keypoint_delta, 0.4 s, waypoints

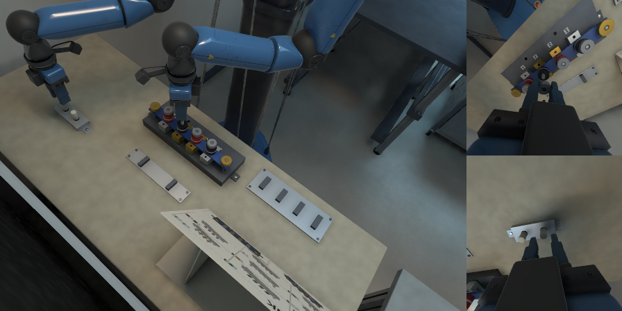R -413 712 617, 0 100 0, -78 0 63, 29. L -57 639 537, 0 100 0, 4 0 -100, 24. Base. Camera 1588, 11 84 53, 99 -13 0

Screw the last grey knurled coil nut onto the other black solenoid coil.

R500500500 L501514502499500511500500491
